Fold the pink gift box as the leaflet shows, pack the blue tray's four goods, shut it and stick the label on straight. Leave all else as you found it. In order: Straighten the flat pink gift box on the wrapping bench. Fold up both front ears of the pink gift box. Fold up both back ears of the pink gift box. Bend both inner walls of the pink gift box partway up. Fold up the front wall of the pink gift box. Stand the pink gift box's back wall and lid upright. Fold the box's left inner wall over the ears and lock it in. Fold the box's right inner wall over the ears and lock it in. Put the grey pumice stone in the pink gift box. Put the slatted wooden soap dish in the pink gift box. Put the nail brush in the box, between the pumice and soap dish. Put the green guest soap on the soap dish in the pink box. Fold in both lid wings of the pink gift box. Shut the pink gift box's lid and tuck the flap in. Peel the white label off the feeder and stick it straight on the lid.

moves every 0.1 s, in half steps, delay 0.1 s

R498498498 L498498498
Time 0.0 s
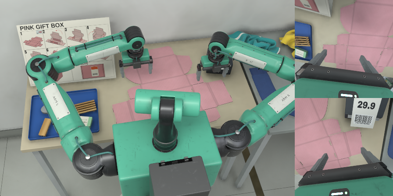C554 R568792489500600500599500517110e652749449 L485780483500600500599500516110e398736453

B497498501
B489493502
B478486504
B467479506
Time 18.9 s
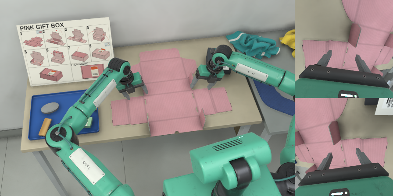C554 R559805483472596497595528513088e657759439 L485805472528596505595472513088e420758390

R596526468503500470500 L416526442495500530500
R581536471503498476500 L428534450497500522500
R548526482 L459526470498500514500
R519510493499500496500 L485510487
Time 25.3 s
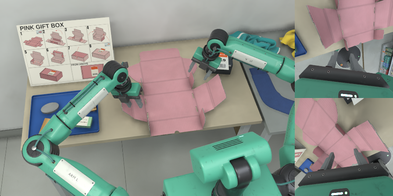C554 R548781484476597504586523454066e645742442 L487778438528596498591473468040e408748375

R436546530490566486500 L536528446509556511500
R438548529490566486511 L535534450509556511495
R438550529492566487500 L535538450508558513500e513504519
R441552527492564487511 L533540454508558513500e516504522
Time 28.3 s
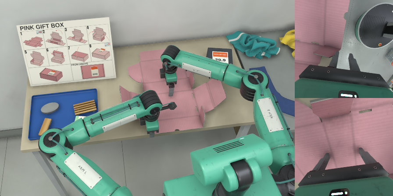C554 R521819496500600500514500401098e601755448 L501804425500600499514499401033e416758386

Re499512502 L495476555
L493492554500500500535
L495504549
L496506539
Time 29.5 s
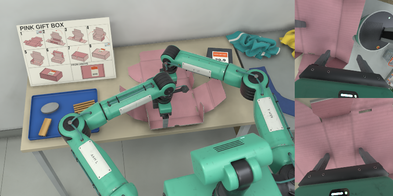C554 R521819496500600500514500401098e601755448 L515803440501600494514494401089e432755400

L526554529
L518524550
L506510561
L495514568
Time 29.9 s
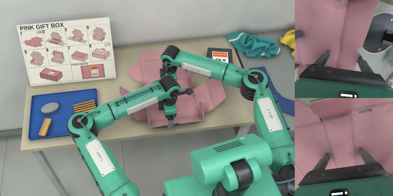C554 R521819496500600500514500401098e601755448 L520811446501600494513494401090e438760404

L490528564
R501534496 L492548552
R501524496 L495544528
R503508497 L497540510
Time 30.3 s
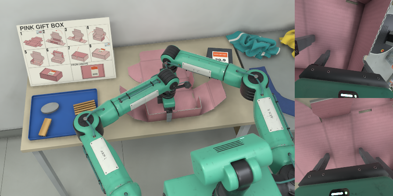C554 R521819496500600500514500401098e601755448 L519816457501600494513493401089e442763407

R513482500 L497526503
R527456502
R550452507
R569470507
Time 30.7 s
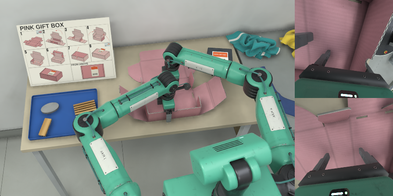C554 R524813496500600500514500401098e604753448 L519818458501600497514497401088e442764406

R579488508
R579492510 L498520499494500500503
R577492510 L498520499494500500503
R571494508
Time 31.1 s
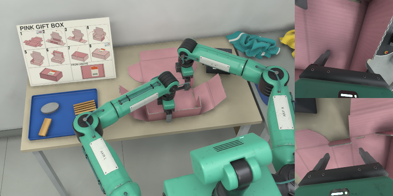C554 R541810498500600500514500401098e618750449 L519818458501600498514498401091e442764406

R545496504
R516500501
L497520497
hold
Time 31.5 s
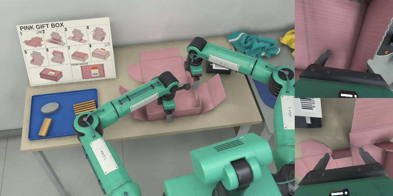C554 R549809499500600500514500401098e627749448 L519818458501600498514498401091e442764406

R500500500
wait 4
R499502502
hold
R499502502
hold
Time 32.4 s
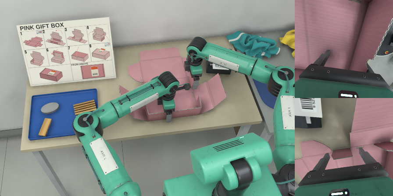C554 R549809499500600500514500401098e627750448 L519818458501600499514498401091e442764406

hold
R499500496500500500497 L497528497e504510501
R501498490 L497534497
R504494482
R503488478 L497534497
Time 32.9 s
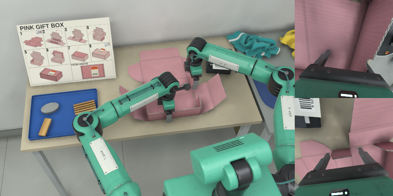C554 R549809498500600500514500401095e627749448 L519818458501600500514499401091e441763406

R501482477
R500478473498500499496
R502476467
R503476457496500499497e516482495
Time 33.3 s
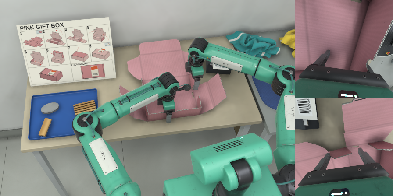C554 R549805495500600502514502401093e631747447 L519819458500600500514500401090e441763406

R506482449494500498500e519482493
R505486443492500499497
R506494441486498498500
R506500441484498497500
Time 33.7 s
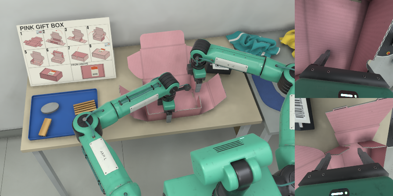C554 R550799486500600501514501401089e635743445 L519819458500600501514501401091e441763406

R505510443486500498500
R506518447492500499496
R503524463498500499500
R500524481504500499490
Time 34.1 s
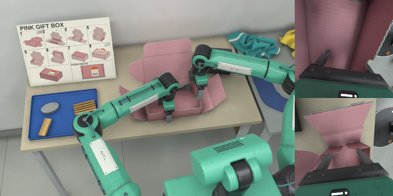C554 R551799474500600496514496401085e639743444 L519819458500600501514501401091e441763406

R497522495504500499500
R498524499
R497524501
hold
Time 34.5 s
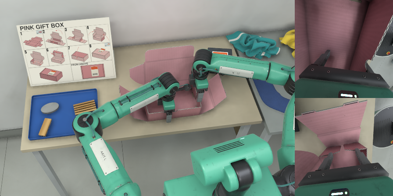C554 R551800472500600499514499401074e640743444 L519819458500600501514501401090e441763406

hold
hold
R499528502497500501493 L497522495
R499530502 L497510495
L497496495
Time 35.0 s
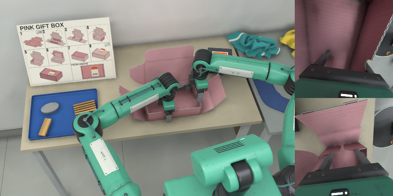C554 R551800472500600499514499401074e640744444 L519819458500600500514500401091e441763406

L497476495
L499442496
Re497516503 L501412496e503452503
R500528500 L501398498e507446504
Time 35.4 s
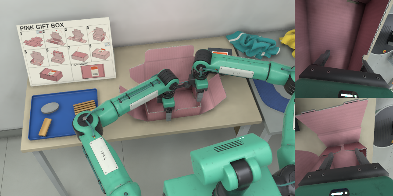C554 R551801473500600499514499401066e640744444 L519813457501600496514496401091e442761407

L496398499498496499490e501448498
L477410499495482494500e485462489
L452426499490464491487e469474480
R500528500 L431452499488446486500e448492467
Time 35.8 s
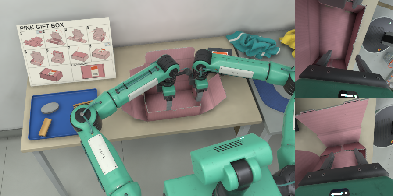C554 R551801473500600499514499401066e640744444 L517792457502600494519494402081e441750406

L422476501488436484486e436506457
L416490501488432484500e433514452
L416492501486434483487e438516451
L418490501486434483500e438514445
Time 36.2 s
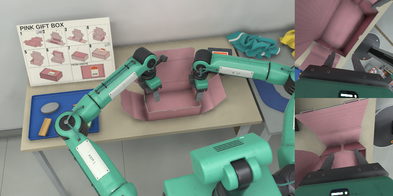C554 R551801473500600499514499401066e640744444 L502785457517598490557482420054e428750397

L418490501486434483487
L418492501488432484500
L417492503488432484497
L418494501486434483500
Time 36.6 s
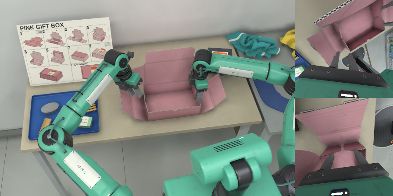C554 R551801473500600499514499401066e640744444 L484783457533594494585467458028e416753385

L416498501486436483500e453508435
L411508501490446486500
L418526501493460489500
L461568504495478494500
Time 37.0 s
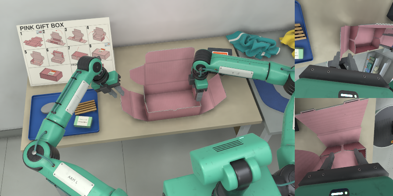C554 R551801473500600499514499401066e640744444 L466782458545589504589455502025e406755372

L506600506
L522576505
L512528502
hold
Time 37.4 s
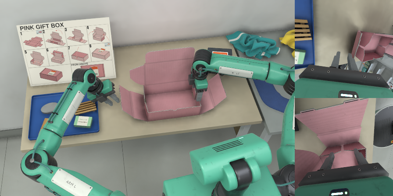C554 R551801473500600499514499401066e640744444 L462798458547588506587452512025e404763369

L502500501
hold
hold
L501502503
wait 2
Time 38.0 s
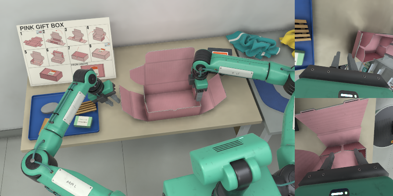C554 R551801473500600499514499401066e640744444 L463798459547588506587453512025e404763369

L502500501
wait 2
L530484503e508486515
L561470507499498502511
L574462511500500506500
L574466511499500510514
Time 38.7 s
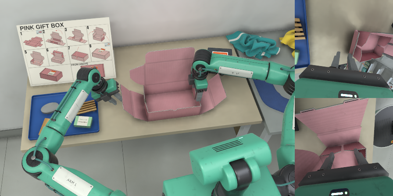C554 R551801473500600499514499401066e640744444 L469795459546588507587453512031e406760371

L572472512498500518500
L572482512497500524510
L570492512499498529500e550460560
L563502512505498531515e547460551
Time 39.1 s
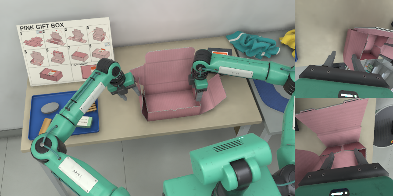C554 R551801473500600499514499401066e640744444 L483789461535593505593464513055e413755382

L553514512516496528500
L541524515524494522513
L527532513530492518500
L521538513534494513496
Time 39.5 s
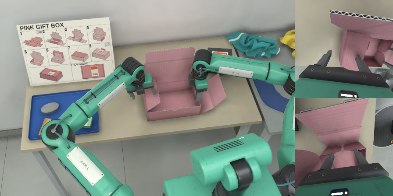C554 R551801473500600499514499401066e640744444 L494792464515598516597482514083e420749390

L519540512535494509500
L519540512535496509477
L520534510526498510500
L518534508517498514490
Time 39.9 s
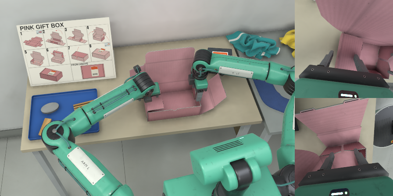C554 R551801473500600499514499401066e640744444 L499800466507591540598487514059e420752389

L509538505507500519500
L502550501500500519485e524502522
L496556501498500512500
L498556499497502503500
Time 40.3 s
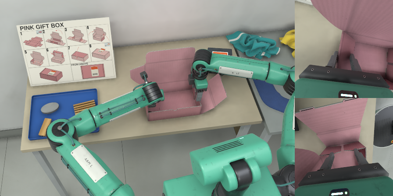C554 R551801473500600499514499401067e640744444 L499807467495588548599498515036e423752393

L496540499
L497518501498500499465
L494504500
L500504500
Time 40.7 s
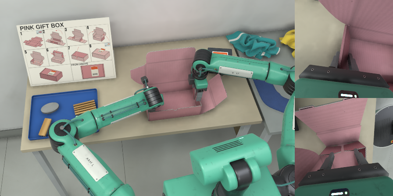C554 R551801473500600499514499401067e640744444 L498814467493588547599500514018e423755393

L498504499
L496502499
L494502498
L492502498
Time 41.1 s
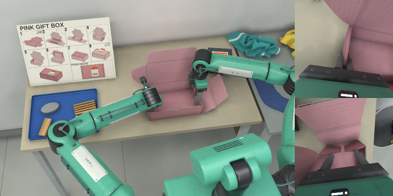C554 R551801473500600499514499401068e640744444 L497814467494588547599500513008e422755392

hold
hold
L492514498500498500506
L492524498
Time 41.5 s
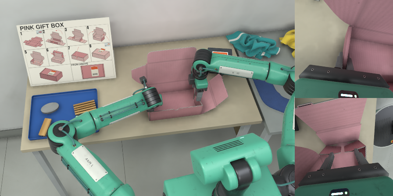C554 R551801473499600499514499401068e640744444 L497814467494588547599500513008e422756392

L492536498
L492546498
R503528497499498497500 L492546498
hold
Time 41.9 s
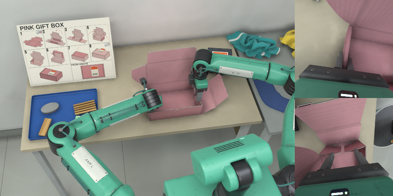C554 R551801473499600499514499401067e640744444 L497815467494587549599500513009e422757392

hold
hold
hold
L492544499
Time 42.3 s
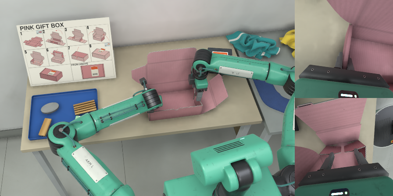C554 R551801473499600499514499401066e640744444 L497815466494588548599500514009e422757392

L492548499497500501500
L492546499497500501506
L491544501
hold
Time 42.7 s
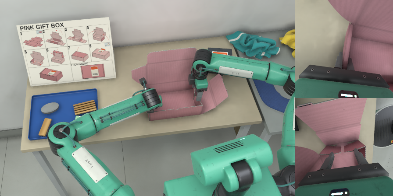C554 R551801473499600499514499401067e640744444 L497816466494588546599499513009e422758392

hold
hold
hold
R503486499 L491530501
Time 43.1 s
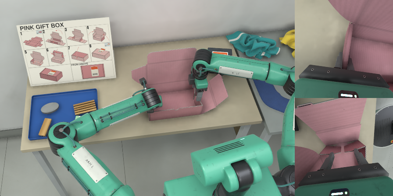C554 R551801473499600498514499401066e640744444 L497816466494589546599499513009e422758392

R504450499500496500494e504470495 L491518501
R512426502506478506500 L491516501
R524426503511460512492
R540448506512446514500
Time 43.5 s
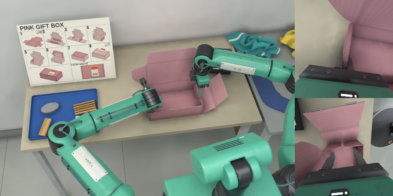C554 R552793473498600499520500402060e642740443 L497816466494589546599499513009e422757392

R548470509514440517492
R551482510513438519500
R553486511513436519492
R554490509514436517500
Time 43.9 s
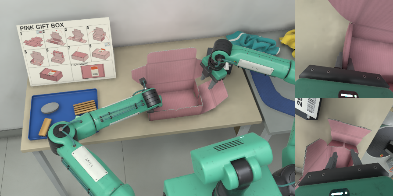C554 R562784475485599505557513419044e656741437 L497816466494589546599499513009e422757392

R555494507514438517492
R553494504515438517500e563524461
R555494505515436519497e559524460
R555496505513436519500
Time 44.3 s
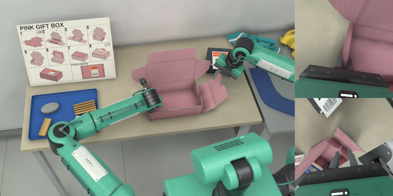C554 R574783477469595505584529455028e671747430 L497816466494589546599500513009e422757392

R555500505514438517500
R552512502514442515500
R544530501512448514500
R511568499506468508500
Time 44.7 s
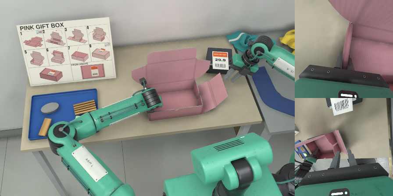C554 R586783478456590498590543498025e681753422 L497816466494589546599500513009e422757392

R478594495501488503500
R475570494e494518506
R489528496
hold
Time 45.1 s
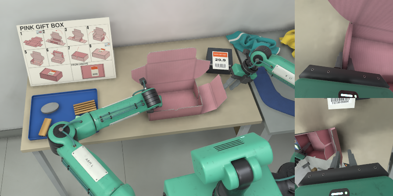C554 R586798478453588493587547512025e682759421 L497816466494589545599500513009e422757391

hold
hold
R516498501
R532496504
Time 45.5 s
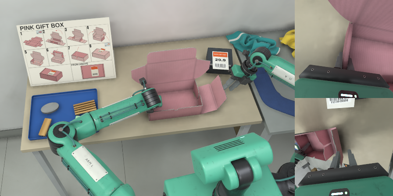C554 R586798477453588493587547512025e682759421 L497816466494589545599500513009e422757392

R526496504
hold
hold
hold
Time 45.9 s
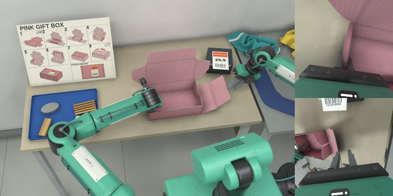C554 R590798478453588493587547512025e684759419 L497816466494589545599500513009e422757391

hold
hold
R497498497
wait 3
R512494502
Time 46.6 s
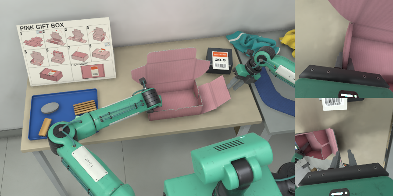C554 R590798478453588493587547512025e684759419 L497816466494589545599500513009e422757392

R524490503
R520492502
R506496500
hold
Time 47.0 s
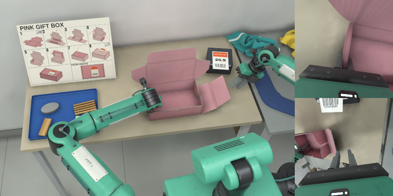C554 R594797479453588493587547512025e686759417 L497816466494589545599500513009e422757392

hold
R494526500
R489548501
R485542501
